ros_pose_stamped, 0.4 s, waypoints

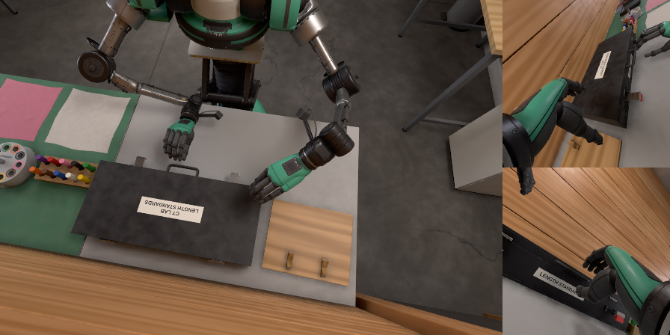R 484 -81 886, 92 -4 -38, 38 -2 92, 40, tips 15 19 124, 21 75 125, 4 74 125, -12 75 121, -27 77 110. L 574 220 1005, 13 -20 -97, -54 81 -24, 96, tips 15 12 123, 21 -106 124, 4 -106 125, -13 -107 121, -28 -105 102. Base. Camera 789 183 1687, -35 -3 -94, -12 99 1
right_pose: {position: {x: 0.4841, y: -0.0807, z: 0.8864}, orientation: {x: 0.601, y: 0.574, z: 0.386, w: 0.400}}
right_gripper: {position: 0.0402}
right_thumb: {thumb_x: 0.0145, thumb_y: 0.0194, thumb_z: 0.1240}
right_index: {index_x: 0.0210, index_y: 0.0749, index_z: 0.1250}
right_middle: {middle_x: 0.0043, middle_y: 0.0743, middle_z: 0.1250}
right_ring: {ring_x: -0.0122, ring_y: 0.0751, ring_z: 0.1213}
right_little: {little_x: -0.0275, little_y: 0.0772, little_z: 0.1096}
left_pose: {position: {x: 0.5743, y: 0.2202, z: 1.0046}, orientation: {x: -0.290, y: 0.950, z: -0.114, w: 0.035}}
left_gripper: {position: 0.0960}
left_thumb: {thumb_x: 0.0147, thumb_y: 0.0124, thumb_z: 0.1229}
left_index: {index_x: 0.0209, index_y: -0.1056, index_z: 0.1243}
left_middle: {middle_x: 0.0040, middle_y: -0.1061, middle_z: 0.1251}
left_ring: {ring_x: -0.0127, ring_y: -0.1070, ring_z: 0.1211}
left_little: {little_x: -0.0283, little_y: -0.1046, little_z: 0.1021}
base: {forward: 0.0000, left: 0.0000, turn_left: 0.000}

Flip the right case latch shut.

right_pose: {position: {x: 0.4849, y: -0.1111, z: 0.8834}, orientation: {x: 0.603, y: 0.579, z: 0.380, w: 0.396}}
right_gripper: {position: 0.0506}
right_thumb: {thumb_x: 0.0151, thumb_y: 0.0133, thumb_z: 0.1240}
right_index: {index_x: 0.0209, index_y: 0.0804, index_z: 0.1249}
right_middle: {middle_x: 0.0043, middle_y: 0.0800, middle_z: 0.1250}
right_ring: {ring_x: -0.0122, ring_y: 0.0808, ring_z: 0.1213}
right_little: {little_x: -0.0275, little_y: 0.0830, little_z: 0.1097}
left_pose: {position: {x: 0.5967, y: 0.1381, z: 0.9933}, orientation: {x: -0.328, y: 0.940, z: -0.086, w: 0.033}}
left_gripper: {position: 0.0955}
left_thumb: {thumb_x: 0.0148, thumb_y: 0.0127, thumb_z: 0.1224}
left_index: {index_x: 0.0209, index_y: -0.1056, index_z: 0.1245}
left_middle: {middle_x: 0.0040, middle_y: -0.1061, middle_z: 0.1250}
left_ring: {ring_x: -0.0127, ring_y: -0.1071, ring_z: 0.1211}
left_little: {little_x: -0.0282, little_y: -0.1047, little_z: 0.1022}
